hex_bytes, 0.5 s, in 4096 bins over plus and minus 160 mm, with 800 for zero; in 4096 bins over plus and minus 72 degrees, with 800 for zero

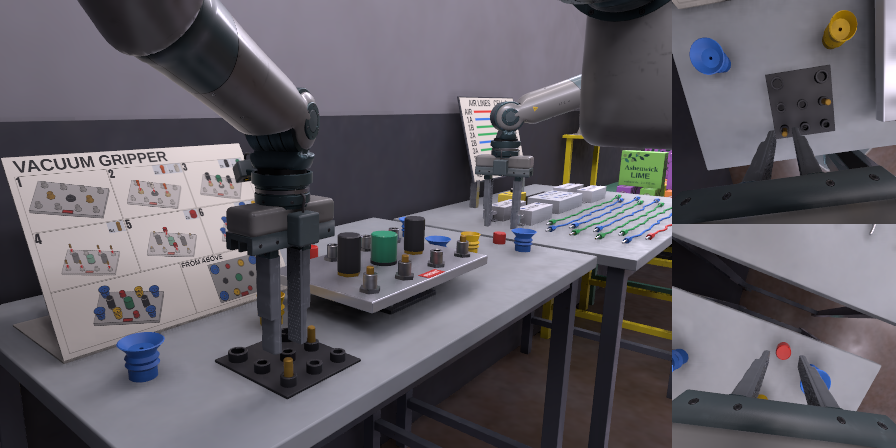R 410 285 1345, 0 100 0, 86 0 -50, 52. L -61 276 627, 0 100 0, 68 0 74, 30. Base. Camera 340, 0 21 98, 100 0 0

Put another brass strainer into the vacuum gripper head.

80080080080080080097B80080A808800800800C39800800800
